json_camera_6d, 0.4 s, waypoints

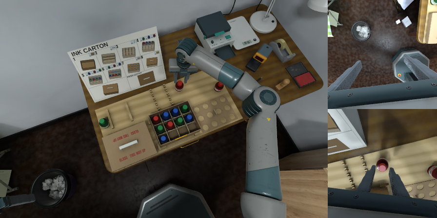R 86 -148 994, -1 33 95, 100 1 1, 41. L -496 324 618, -1 33 95, 88 -45 16, 128. Base. Camera 993, 1 -32 -95
{"right": {"position": [0.086, -0.148, 0.994], "rotation": [0.002, -0.946, 0.325, 1.000, 0.005, 0.008], "gripper": 0.041}, "left": {"position": [-0.496, 0.324, 0.618], "rotation": [-0.475, -0.833, 0.283, 0.880, -0.447, 0.162], "gripper": 0.128}, "base": [0.000, 0.000, 0.000]}

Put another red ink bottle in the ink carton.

{"right": {"position": [0.085, -0.140, 1.020], "rotation": [0.002, -0.946, 0.324, 1.000, 0.005, 0.007], "gripper": 0.041}, "left": {"position": [-0.496, 0.324, 0.618], "rotation": [-0.475, -0.833, 0.282, 0.880, -0.447, 0.162], "gripper": 0.128}, "base": [0.000, 0.000, 0.000]}
